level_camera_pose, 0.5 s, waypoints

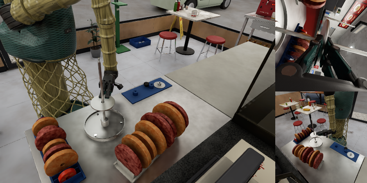R -142 580 706, -3 0 -100, 0 -100 0, 6. Camera 744, 3 60 80, 100 -5 0
R464645426497500400500400500006

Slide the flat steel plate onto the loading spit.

R464669427497509400500400491000
